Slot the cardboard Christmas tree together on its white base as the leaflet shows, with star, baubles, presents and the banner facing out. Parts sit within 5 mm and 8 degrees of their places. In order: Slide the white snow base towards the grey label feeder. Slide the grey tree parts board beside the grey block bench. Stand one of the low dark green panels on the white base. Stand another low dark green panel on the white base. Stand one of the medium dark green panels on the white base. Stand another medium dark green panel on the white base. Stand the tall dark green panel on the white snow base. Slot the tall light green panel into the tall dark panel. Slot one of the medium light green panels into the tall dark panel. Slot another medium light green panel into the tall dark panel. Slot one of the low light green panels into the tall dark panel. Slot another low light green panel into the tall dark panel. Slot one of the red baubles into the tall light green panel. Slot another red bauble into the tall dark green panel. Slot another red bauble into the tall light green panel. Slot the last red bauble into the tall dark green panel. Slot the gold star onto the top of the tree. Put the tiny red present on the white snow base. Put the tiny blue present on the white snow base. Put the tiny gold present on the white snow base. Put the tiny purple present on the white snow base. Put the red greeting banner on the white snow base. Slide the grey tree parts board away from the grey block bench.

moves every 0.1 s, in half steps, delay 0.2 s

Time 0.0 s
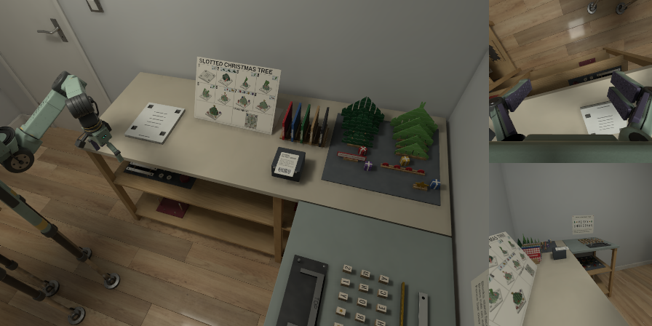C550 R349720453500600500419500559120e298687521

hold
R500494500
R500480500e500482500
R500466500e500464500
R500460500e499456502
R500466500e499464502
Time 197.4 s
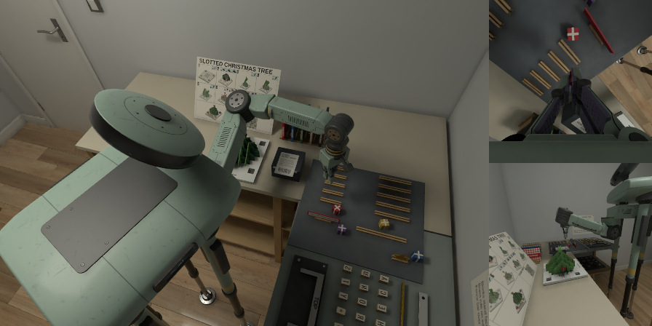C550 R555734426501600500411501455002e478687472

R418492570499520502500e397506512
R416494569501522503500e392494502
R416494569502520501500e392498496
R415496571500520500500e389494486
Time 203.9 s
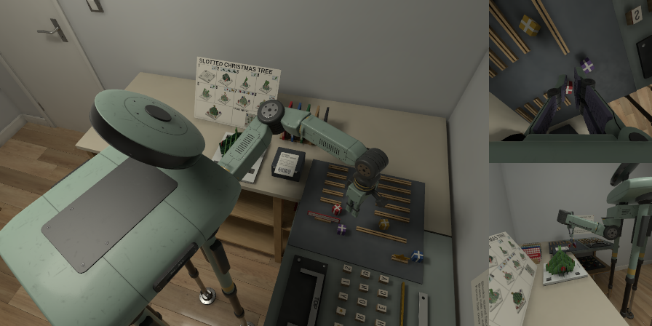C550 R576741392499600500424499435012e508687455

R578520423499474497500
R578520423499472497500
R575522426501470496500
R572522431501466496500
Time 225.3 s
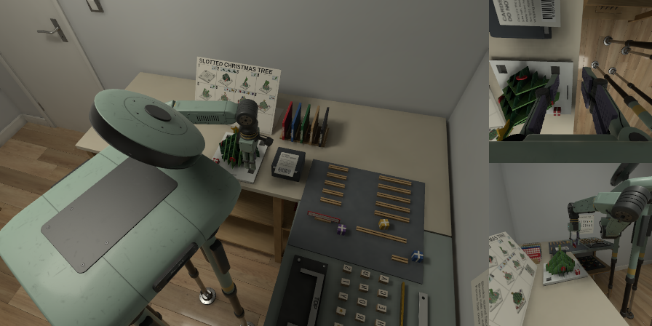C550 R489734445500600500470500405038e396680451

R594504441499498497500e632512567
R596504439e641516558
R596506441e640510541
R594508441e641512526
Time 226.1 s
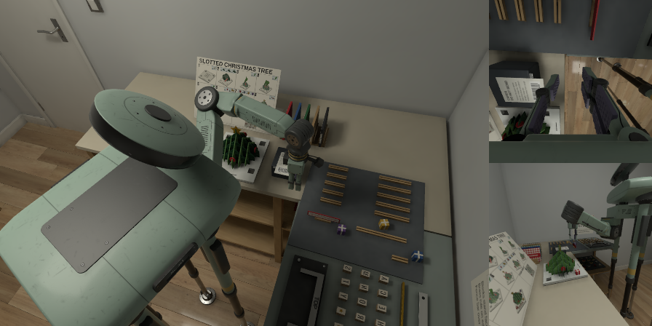C550 R529736420500600500471500404038e453683474

R596514439e621516473
R596514441
R593512443
R594514441
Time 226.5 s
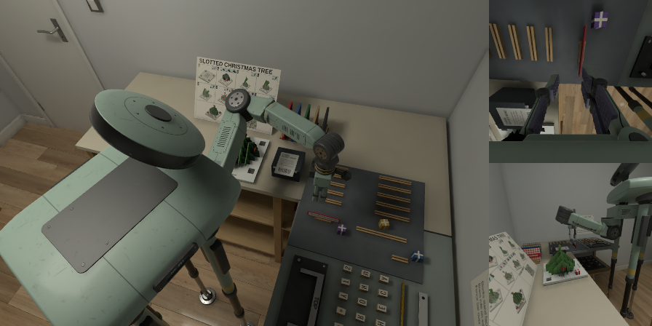C550 R549738407500600500472500404038e480685470

R596516441
R593518443
R595518443499498497500
R595518443
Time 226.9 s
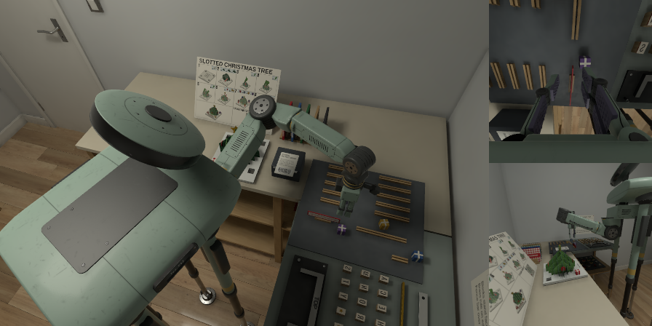C550 R568741394500600500472500404038e501684459

R592520444
R596520441501500498500
R594520445
R595522443
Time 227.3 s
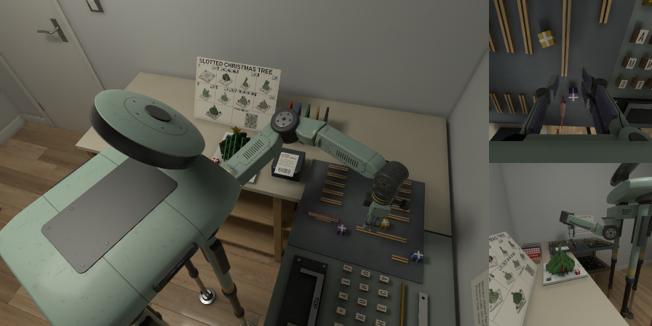C550 R590745380499600500473499404038e523689440

R592524444
R592524444
R587522449501498498500
R576520456
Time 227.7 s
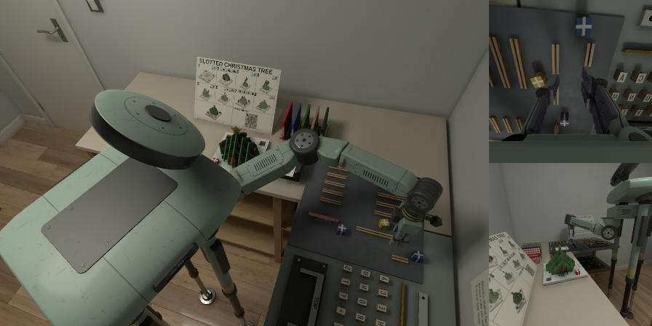C550 R607749369499600500473499404038e533693424

R557518468501498496500
R538514481
R519508494
hold
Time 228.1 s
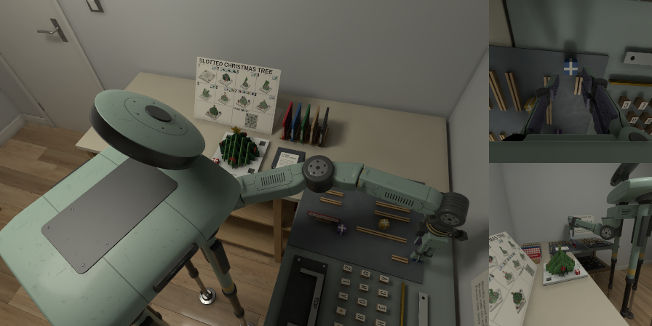C550 R621753361499600500474500403038e540699401

hold
hold
R502500501
hold
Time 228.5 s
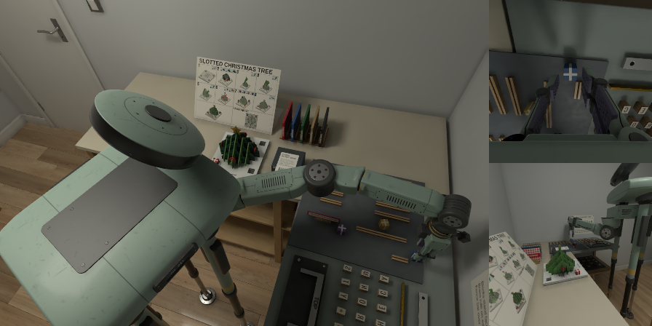C550 R623753360500600500474500403038e541700397

R500504500
R500512500
R502520501
R500524500
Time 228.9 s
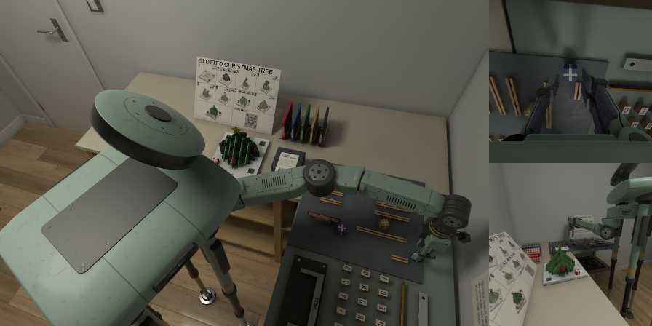C550 R623754360500600500474500403038e541700397

R500524500
R500524500
R500520500
R500514500
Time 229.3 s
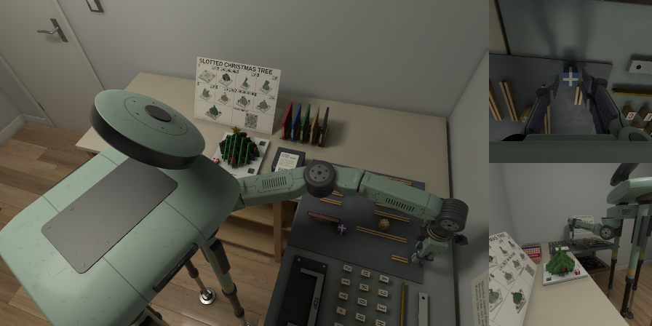C550 R623760360500600500474500403038e541703398

R500506500
R500502500
hold
hold
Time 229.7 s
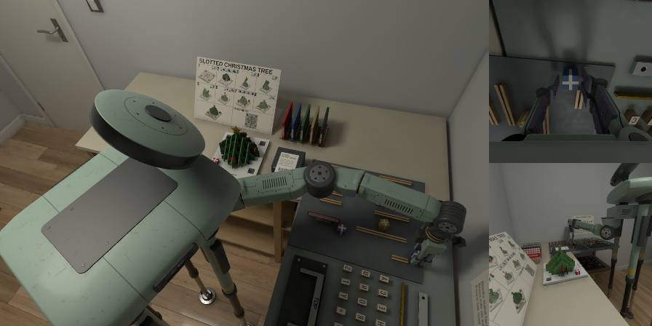C550 R623761360500600500474500403038e541704399

R500500500500500500482
hold
hold
hold
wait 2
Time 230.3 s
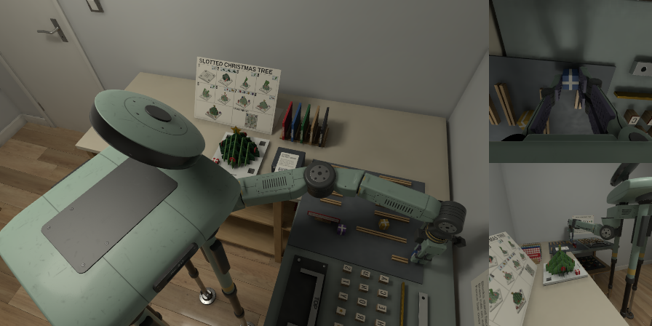C550 R623761360500600500474500403025e541704399

R500500500500500500492
hold
hold
hold
hold
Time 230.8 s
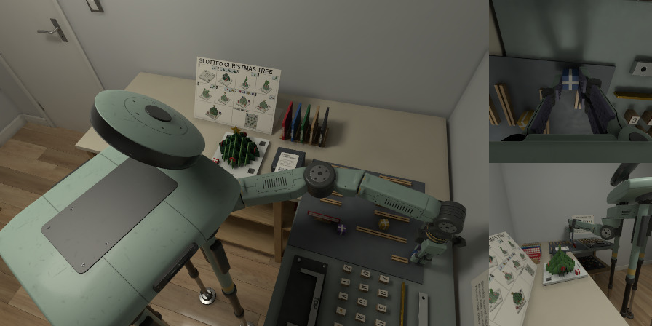C550 R623761360500600500474500403025e541704399

R497486503
R491470509
R475454523
R458448539
R442444554497502501500e467450599
R433446562
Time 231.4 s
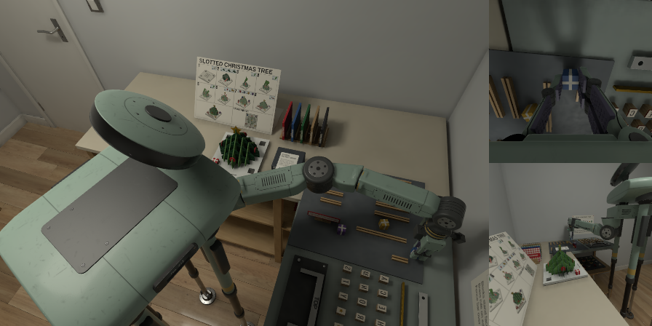C550 R620756362500600500474501403025e540700404

R427448568
R427454568
R423456571
R421456573501502503500
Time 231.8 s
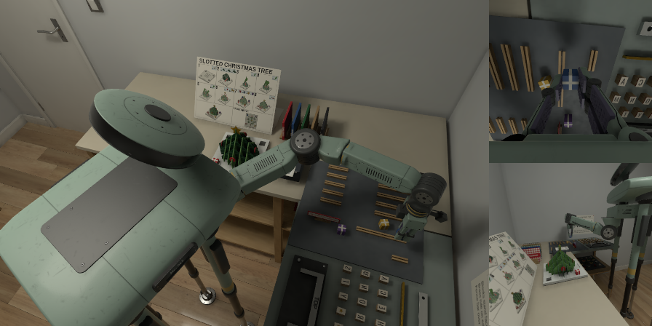C550 R605744376501600499473500404025e528688430

R422460571
R424462570
R423464571
R423466573e431508568
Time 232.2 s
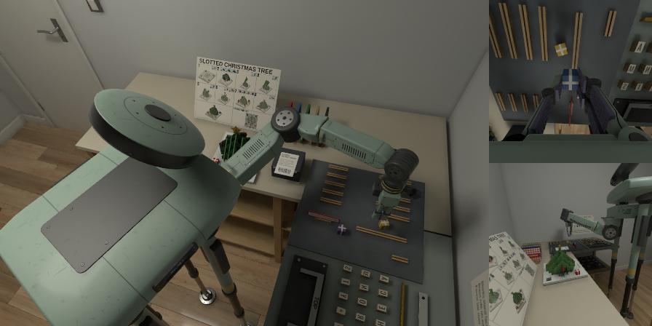C550 R588735392501600500472500404025e513681447

R421466573e429518567
R420468575
R420468575499502502500
R420470575
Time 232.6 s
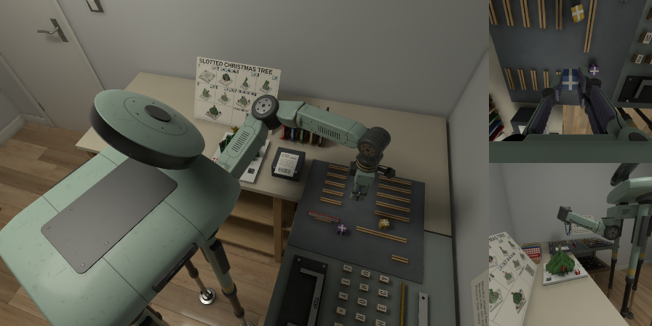C550 R574728405501600500472500404025e502682458

R420472575
R420474575
R420476575e403492527
R420476575
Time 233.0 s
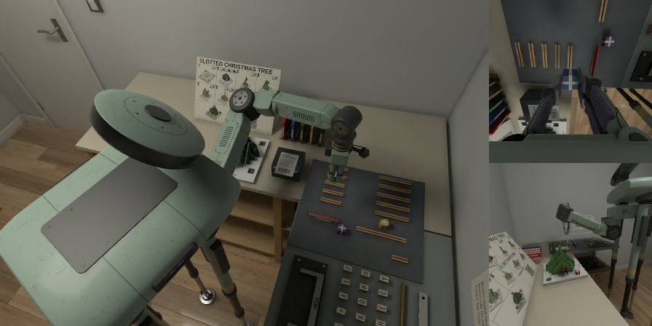C550 R557722420501600500471500404025e482681468

R418476576
R420480575499502502500
R420482576
R417484578e404510502
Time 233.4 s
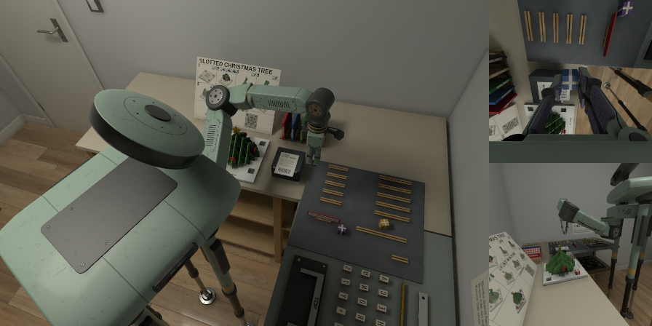C550 R538716438501600500471500404025e456682474

R418486576e397490487
R418486576e398482477
R418488576e406494477
R417492578e409492470
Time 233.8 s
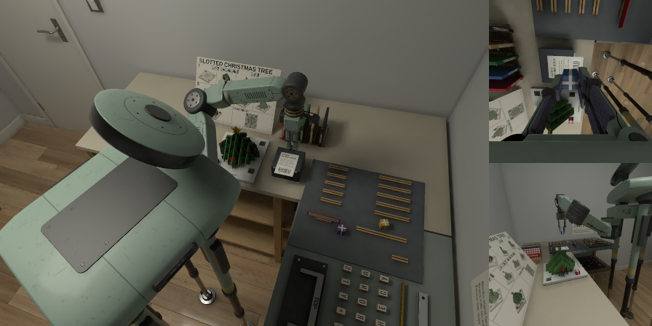C550 R523714452501600499471500404025e440683474

R420496576e419500471
R418498576e425496466
R418502574502502501500e429498466
R420506575e439504469
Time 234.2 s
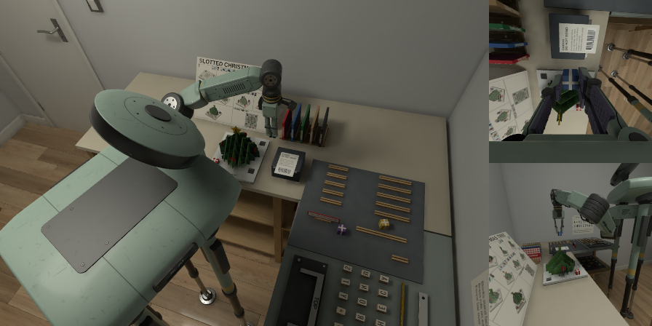C550 R506712468501600499471499404025e421682468

R420512575e442498464
R420518575e450500466
R420524575e455516477
R423530571500502500500e461516478
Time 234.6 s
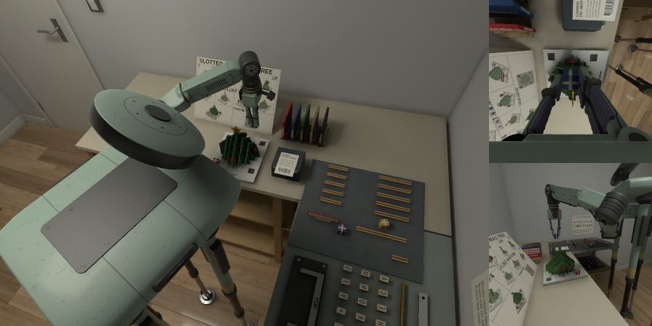C550 R486714486500600500470500405025e404682459

R423542571e464508475
R427552566e468516481
R436566559
R444578553
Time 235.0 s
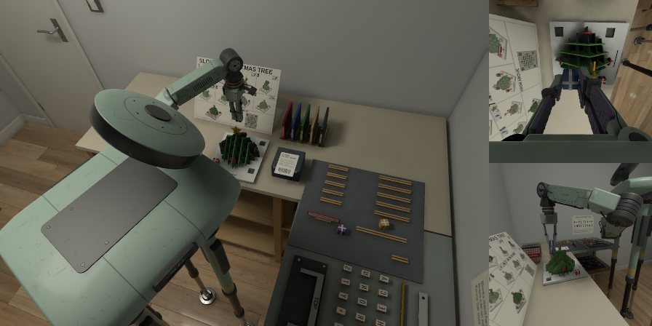C550 R470721502501600499469499405025e396686454

R459590541502502501500
R470598528
R484598516
R494586506
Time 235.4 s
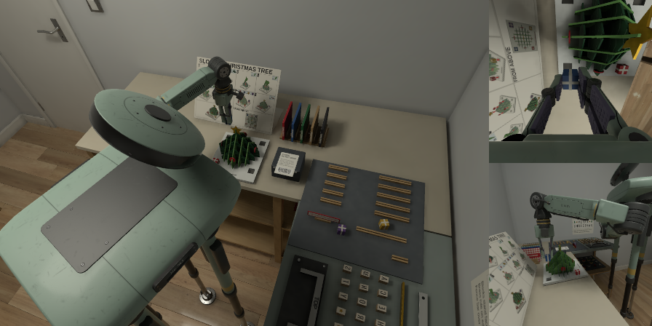C550 R459738512501600499468499405025e391697454

R499564502
R500542500
R500520500
R500506500
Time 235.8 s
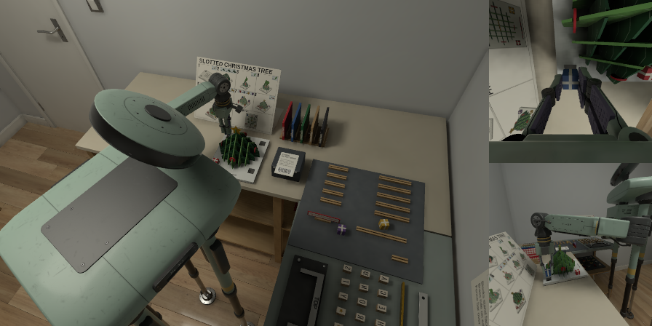C550 R457754513500600500468500405025e389703454

hold
hold
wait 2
R500504500
R500508500
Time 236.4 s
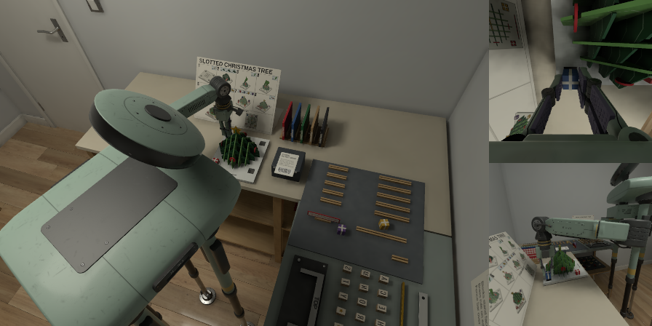C550 R457756513500600500468500405025e389704454

R500512500
R500510500
R500510500
R500510500
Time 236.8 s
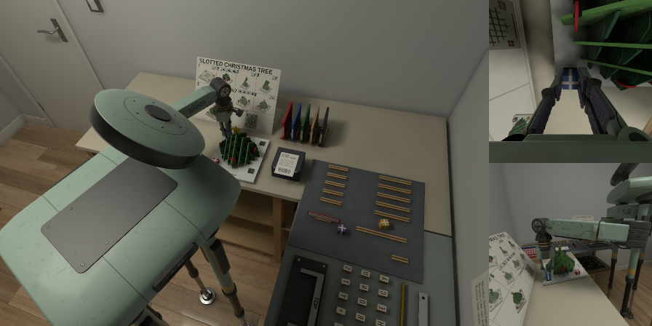C550 R457758513500600500468500405025e389705454

R500510500
R500508500
R500508500
R500510500500500500510
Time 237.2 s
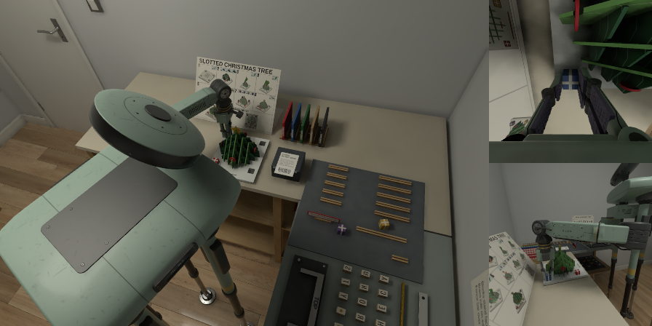C550 R457760513500600500468500405025e389706454

R500506500500500500508
hold
hold
hold
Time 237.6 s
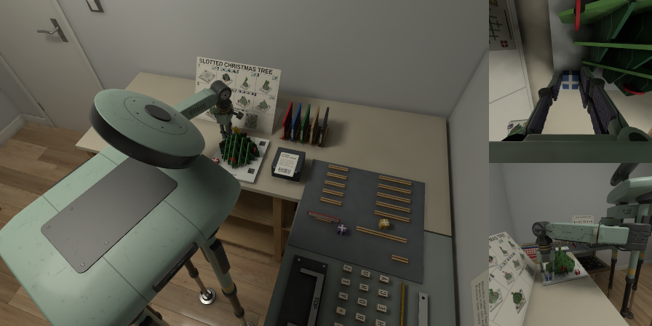C550 R457762513500600500468500405033e389707454

hold
R500484500
R501464498500500500505
R505436497
R512418496500496500500
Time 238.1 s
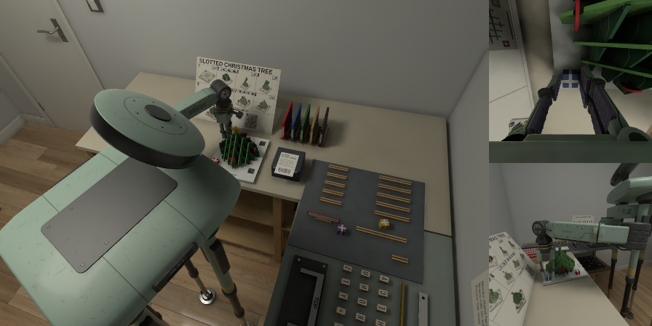C550 R457759513500600500468500405033e389706454

R528410486500494500500
R548412476500494500500
R566422465500494500500
R579436459498494499500
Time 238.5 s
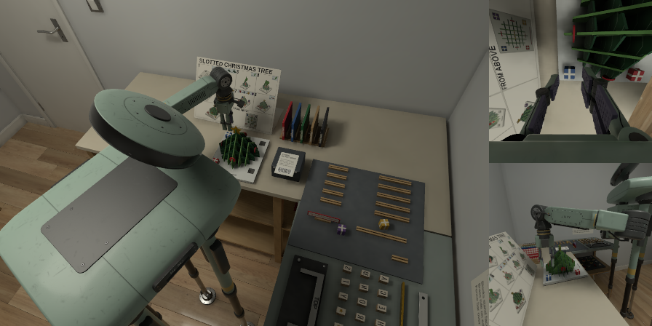C550 R461742511501600500471500404038e391698455

R587452453498494499500
R591464448500496500500
R592476446500496500500
R592484444500496500500
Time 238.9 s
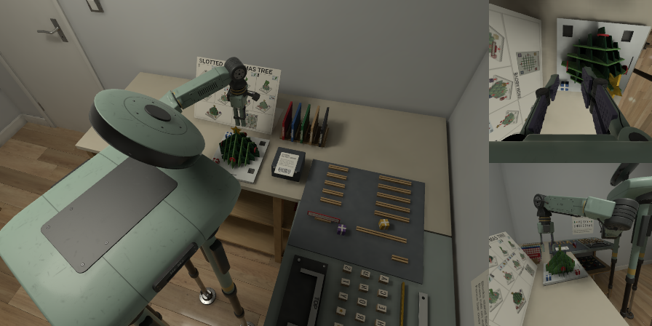C550 R478729502501600500475500403038e400689459

R593490443498496499500
R594494441498496499500
R594498439500496500500
R592502438500496500500
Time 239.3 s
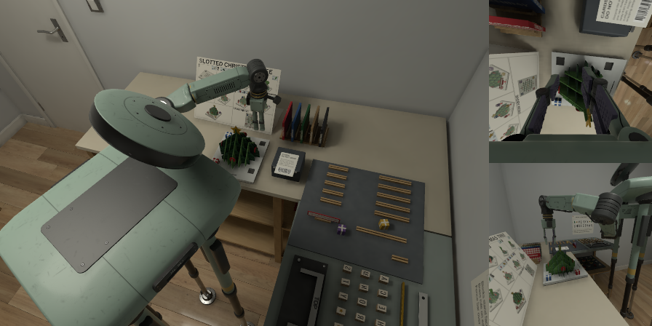C550 R501726488500600500478500402038e415681465

R591504436499496497500e573500527
R589508435499496497500e578516530
R590510433e582510525
R588512432500496500500
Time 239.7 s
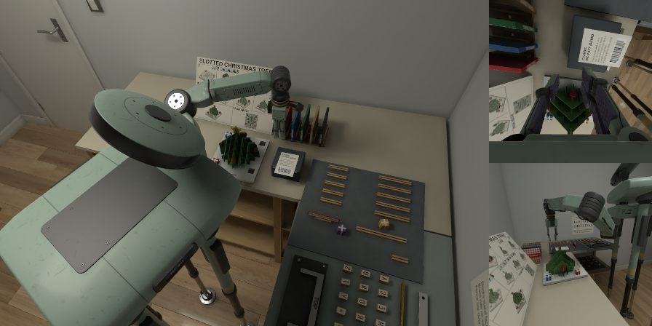C550 R518727476500600500481500402038e427679469

R584514431
R584516431501496498500e590520515
R584518431e595528513
R582518430499496497500
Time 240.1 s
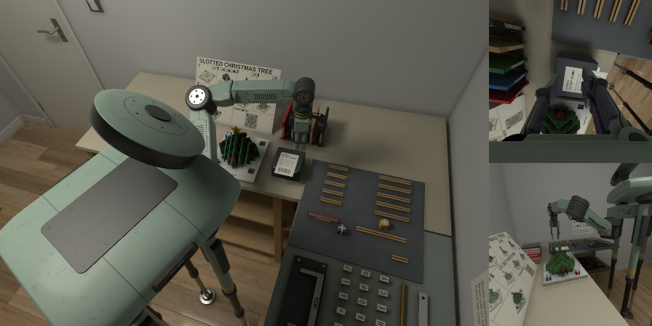C550 R536729462499600500483500401038e445679472

R582520426
R580520425500496500500
R578522425
R577522427501496498500
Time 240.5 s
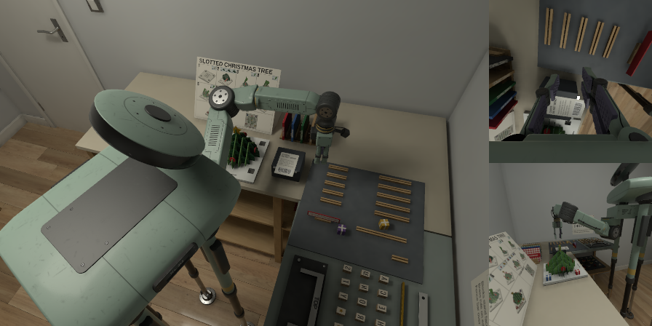C550 R556734444500600500487500401038e471682472

R576524424501496498500
R577526422501496498500
R575528420501496498500
R573528419499496497500
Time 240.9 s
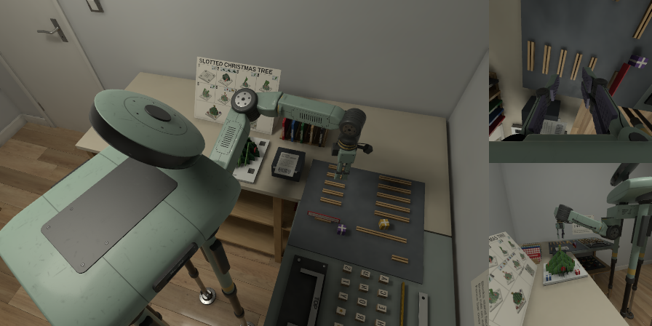C550 R570738430499600500489500401038e485682467

R572528418499496497500
R568528422501496498500
R570530418501496498500
R567532419500494500500
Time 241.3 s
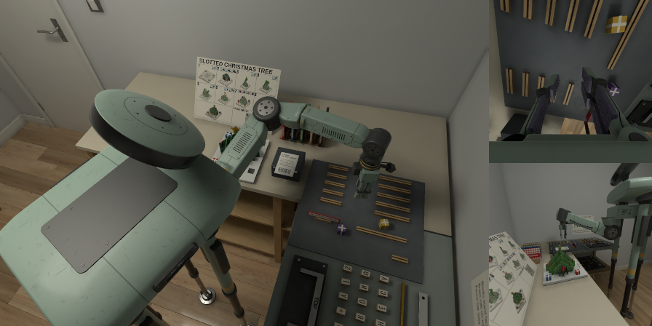C550 R588745411500600500493500400038e508686454

R561532425498494499500
R554528434499494497500
R539522452501494498500
R525514470501494498500
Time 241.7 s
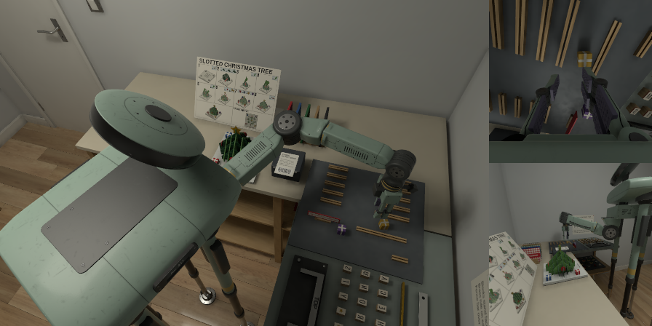C550 R599751397499600500496500400038e520689443

R510506489
R503502499499498497500
hold
hold
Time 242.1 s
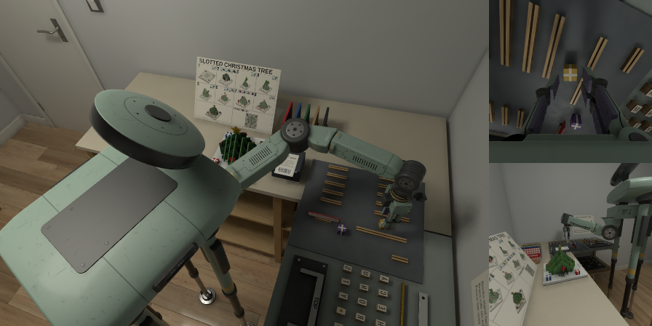C550 R604754391500600500500500400038e526692436

R500508500
R500516500
R500522500
R500522500
